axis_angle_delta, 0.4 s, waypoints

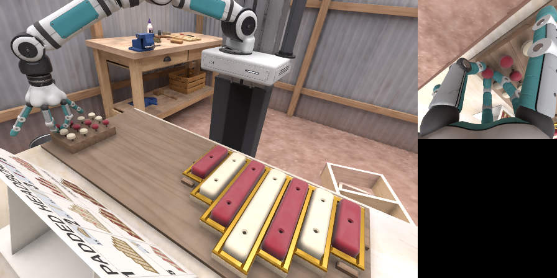R 690 -324 75, 0 0 -100, 0 100 0, 19, tips 0 -18 146, 106 -34 135, 10 15 146, -10 14 146, -105 -34 136. Base. Camera 961 424 474, -73 -41 -54, -54 84 9

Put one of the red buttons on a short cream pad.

position: -0.1 0.8 5.2; gripper: 0.5; thumb: 0.0 0.9 -0.5; index: -0.6 0.2 0.5; middle: -0.4 -0.7 -0.4; ring: 0.4 -0.6 -0.4; little: 0.6 0.2 0.4
base: 0.0 0.0 0.0
